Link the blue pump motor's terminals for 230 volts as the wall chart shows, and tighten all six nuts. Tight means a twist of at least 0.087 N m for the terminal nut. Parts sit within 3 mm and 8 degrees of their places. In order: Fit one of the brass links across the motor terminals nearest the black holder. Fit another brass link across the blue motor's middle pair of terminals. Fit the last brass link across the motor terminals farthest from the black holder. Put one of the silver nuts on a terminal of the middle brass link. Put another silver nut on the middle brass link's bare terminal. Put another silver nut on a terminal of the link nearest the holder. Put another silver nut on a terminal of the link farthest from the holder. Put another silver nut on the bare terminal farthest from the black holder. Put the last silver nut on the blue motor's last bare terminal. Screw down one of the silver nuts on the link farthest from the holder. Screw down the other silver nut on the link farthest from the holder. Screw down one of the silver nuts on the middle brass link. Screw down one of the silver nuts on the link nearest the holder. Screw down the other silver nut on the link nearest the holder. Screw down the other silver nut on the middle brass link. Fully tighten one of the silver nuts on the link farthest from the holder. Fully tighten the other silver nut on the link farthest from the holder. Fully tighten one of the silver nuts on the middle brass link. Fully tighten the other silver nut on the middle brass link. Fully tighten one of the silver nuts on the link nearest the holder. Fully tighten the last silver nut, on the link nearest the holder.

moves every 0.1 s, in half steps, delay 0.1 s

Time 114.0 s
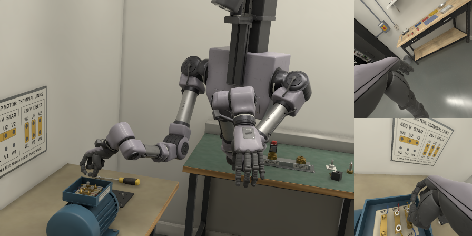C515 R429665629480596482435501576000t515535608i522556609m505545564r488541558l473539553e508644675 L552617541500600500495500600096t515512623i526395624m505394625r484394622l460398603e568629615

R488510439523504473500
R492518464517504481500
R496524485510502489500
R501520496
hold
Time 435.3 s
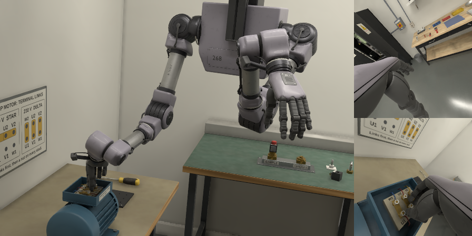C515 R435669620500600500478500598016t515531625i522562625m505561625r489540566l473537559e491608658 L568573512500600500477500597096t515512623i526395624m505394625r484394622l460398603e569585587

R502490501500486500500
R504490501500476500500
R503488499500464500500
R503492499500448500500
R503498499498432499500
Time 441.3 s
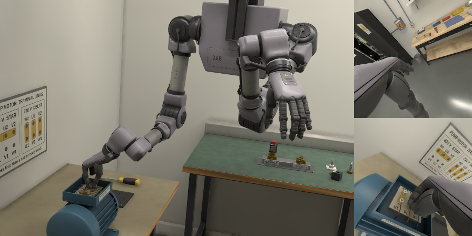C515 R436668620500600499409500541000t514546622i521552624m505555624r488543556l472540551e505613678 L567573512500600500477500597096t515512623i526395624m505394625r484394622l460398603e569585588

R498506499502582501500t503513494m500493496
R497506501500570500500t502507497i500497498m500496497r500499502l500499502
R499506502500554500500t501496501i500504500m500501500r500499505l500499504
R499506502503540499500t501488502i501508501m500505501r500496508l501497506
R499504502503524499500t501486502i501509501m500506501r500498507l501498506
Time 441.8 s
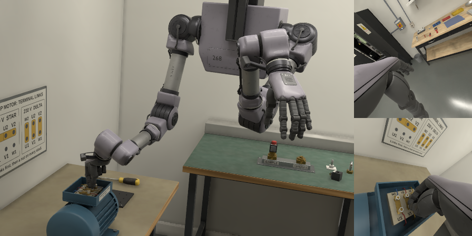C515 R436668620500600499457501590000t514546622i521553624m505555624r488542558l472540553e496610662 L567573512500600500477500597096t515512623i526395624m505394625r484394622l460398603e569585588

R501504503500512500500t501484503i501507501m500506501r500499505l500499504
Rt501486503i500502500m500502500l500500503
Rt500496501r500500502l500500501
Rt500502500r500500501
hold
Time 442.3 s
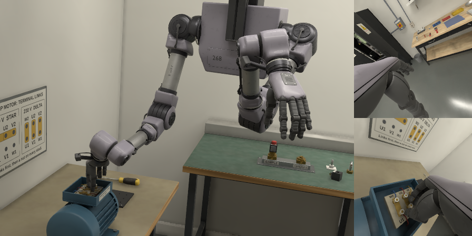C515 R436669620500600500468500595017t515529625i522561625m505561625r489540566l473538559e494609660 L567573512500600500477500597096t515512623i526395624m505394625r484394622l460398603e569585587

R500494500500494500500
R500488500500486500500m500500501
R502488501500476500500t500501500
R501490498500466500500
R501492492500462500500
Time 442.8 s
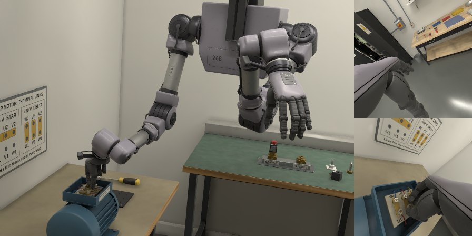C515 R436667620500600500458500591014t515532624i522561625m505561626r489540566l473537559e495610662 L567573512500600500477500597096t515512623i526395624m505394625r484394622l460398603e569585587

R497496484500462500500m500500499
R494498476500462500500
R493500472500462500500
R494500475500462500500
R496502482500460500500
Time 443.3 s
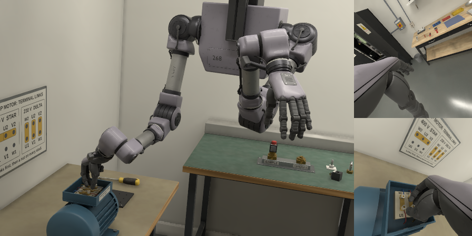C515 R435666616500600500429500570013t515533624i522561625m505561625r489540566l473537559e500611665 L567573512500600500477500597096t515512623i526395624m505394625r484394622l460398603e569585587

R499500491500448500500
R503500499500434500500
R503502503497418501500
R501502503497406501500
R501500504500400500500
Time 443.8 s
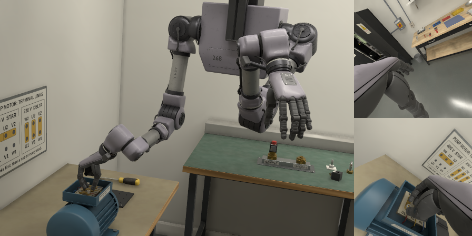C515 R435666613500600500402500522013t515533624i522561625m505561625r489540566l473537559e504613676 L568573512500600500477500597096t515512623i526395624m505394625r484394622l460398603e569585587

R499498502498400499500
R499498502498400499500
R499500504498402499500
R497500503498402499500
R495498502498398499500
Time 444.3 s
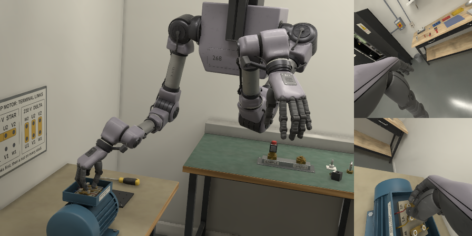C515 R435666614500600501425500434013t515533624i522561625m505561625r489540566l473537559e496611699 L568573512500600500477500597096t515512623i526395624m505394625r484394622l460398603e569585587

R497498501499400497500
R498498499499400497500
R498500499499400497500
R496498501501398496500
R496496499501400496500
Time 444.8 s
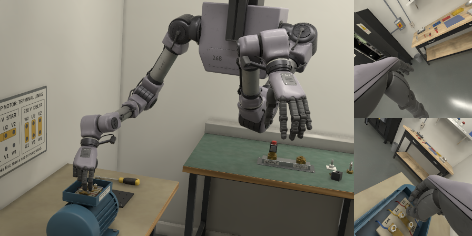C515 R434666614498600500510500400013t515533624i522561625m505561625r489540566l473537559e472601705 L568573512500600500477500597096t515512623i526395624m505394625r484394622l460398603e569585587

R497498497499398496500
R499498497499398496500
R499496497501398498500
R501498498503398499500
R501498498503398499500
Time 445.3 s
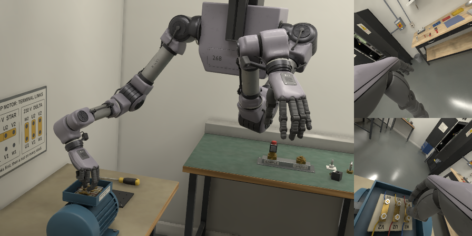C515 R433666614499600499585500448013t515533624i522561625m505561625r489540566l473537559e462599683 L567573512500600500477500597096t515512623i526395624m505394625r484394622l460398603e569585588

R503498497503408497500
R503500499504424499500
R502502501504440499500
R502506501503456499500
R502510501502470501500
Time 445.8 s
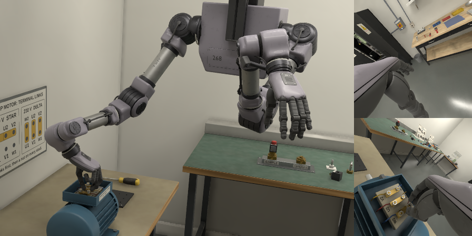C515 R433667614500600499597500522013t515533624i522561625m505561625r489540566l473537559e465597658 L568573512500600500477500597096t515512623i526395624m505394625r484394622l460398603e569585588

R502512501502480501500
R502508501502488501500
R498504499
hold
hold
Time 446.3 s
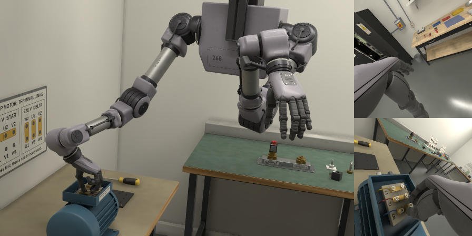C515 R434669614500600500592500539013t515533624i522561625m505561625r489540566l473537559e467596652 L567573512500600500477500597096t515512623i526395624m505394625r484394622l460398603e569585587

hold
Rt500504500i500498500m500497500
Rt500505500i500496500m500496500
R500500500500502500500t500505500m500496500
Rt500505500i500496500m500496500
R499500502500506500500t499500500i500496500m500496500
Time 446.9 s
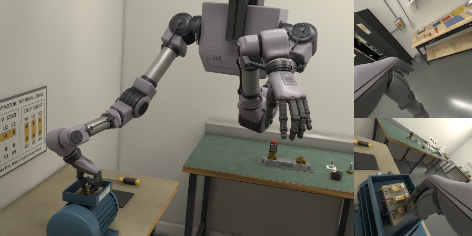C515 R434669614500600500592500538006t515537625i521558625m505557625r489540566l473537559e467596652 L567573512500600500477500597096t515512623i526395624m505394625r484394622l460398603e569585587

R499500502500512500500t500502499i500499500m500499500
R499500502500520500500t501509497i500497499m500498499r500500499l500500499
R499500502500530500500t502517494i500494498m500495497r500500497l500500497
R500500500500536500500t503521491i499491496m500492495
R502502501501540498500t503519492m500491495r500500497
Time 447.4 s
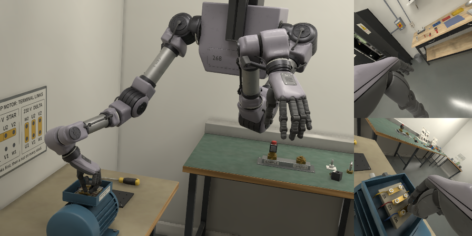C515 R433669614499600500598500521002t515539624i521556625m505556625r489540564l473538557e466597656 L567573512500600500477500597096t515512623i526395624m505394625r484394622l460398603e569585587

R502502501499544497500m500490495r500500497l500500498
R502502501498544499500l500500498
R504502499500542500500t502517494m500489495r500500497l500500498
R503502499500542500500r500500497l500501498
R503504499498544499500t501512496m500491496l500501498
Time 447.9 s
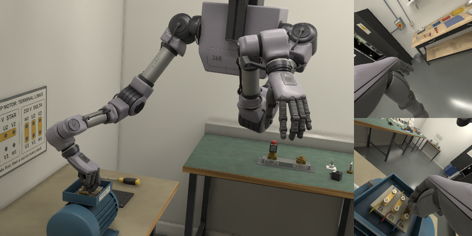C515 R434668614500600501598500481000t516546622i521553624m505556625r489540560l473538554e463599668 L567573512500600500477500597096t515512623i526395624m505394625r484394622l460398603e569585587

R503506499498544499500t501512495r500501498l500501498
R503506499500544500500
R503508499500544500500t502513494m500491495r500501498l500501498
R502508501497544501500r500501498
R502508501497544501500r500501499l500501499
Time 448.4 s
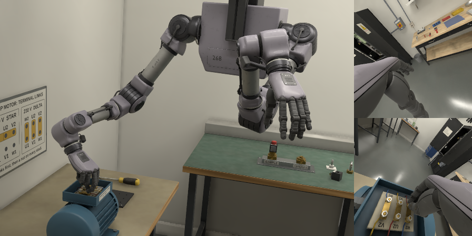C515 R434668614500600500582500443000t515546622i521554624m505555625r488541557l472539552e463599681 L567573512500600500477500597096t515512623i526395624m505394625r484394622l460398603e569585587

R502508501500544500500r500502499
R503508499500544500500l500501500
R504506499500544500500m500497499
R504506501500544500500
R502508501500544500500
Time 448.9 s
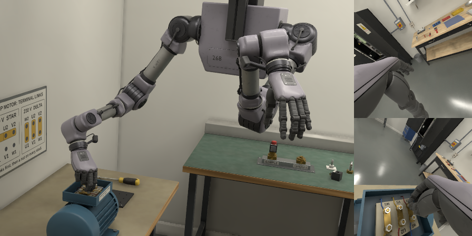C515 R434668614500600500553500415000t515546622i521555624m505550623r488543556l472540551e465600694 L567573512500600500477500597096t515512623i526395624m505394625r484394622l460398603e569585587

R503508499499544502500
R503508499499544502500
R503508499500542500500
R503508499500544500500
R503508499499544502500
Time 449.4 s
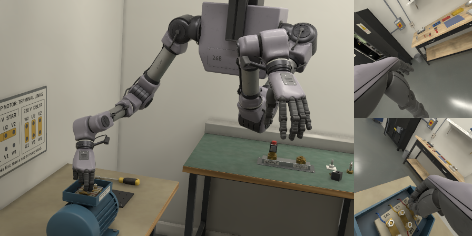C515 R434668614501600500515500401000t514546622i521554624m505550623r488543556l472540551e470601703 L567573512500600500477500597096t515512623i526395624m505394625r484394622l460398603e569585587

R503508499499544502500
R503508499500542500500m500497498
R503508499500538500500
R503508499499530502500
R501508498501522503500
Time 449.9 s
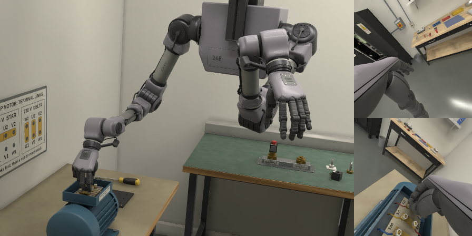C515 R434668614501600500478500402000t514546622i521554624m505550623r488543556l472540551e479604705 L567573512500600500477500597096t515512623i526395624m505394625r484394622l460398603e569585587

R501508498502514501500
R501508498500508500500
R503508499t503513495
Rt502507497i500497499m500500499r500499502l500499502
Rt501496501i500502501m500506502r500497506l500499504
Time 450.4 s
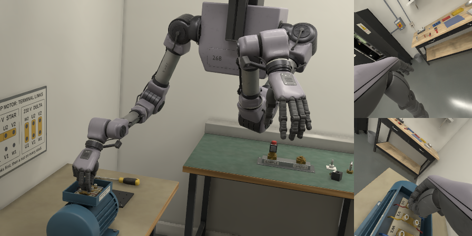C515 R434668614500600499469500405000t514545622i521554624m505550622r488543556l472540551e483606705 L567573512500600500477500597096t515512623i526395624m505394625r484394622l460398603e569585587

Rt501488502i501506502m500510503r500498506l501498507
Rt501488502i501507501r500497507l501498506
R504508501502500501500t501487502i501506501r500499506l500499504
Rt501487502i500502500
Rt500489502l500500501
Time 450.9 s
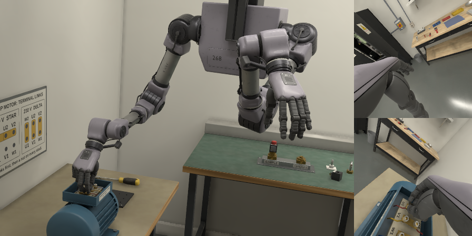C515 R434669614500600500469500405011t515535624i522561625m505560625r489539565l473538559e483606705 L567573512500600500477500597096t515512623i526395624m505394625r484394622l460398603e569585587

Rt500498501
hold
R499500502t499501501
R500498500
R500494500t499500500
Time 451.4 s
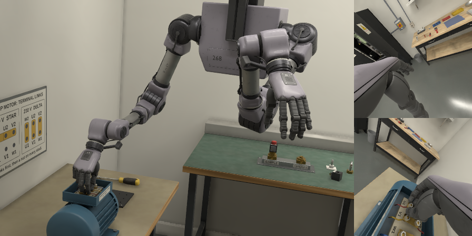C515 R434669614500600500469500405014t515532625i522561625m505560625r489540566l473538559e483606705 L567573512500600500477500597096t515512623i526395624m505394625r484394622l460398603e569585587

R500490500t500501500
R496486499t500501499
R486486493
R475488487
R469494485
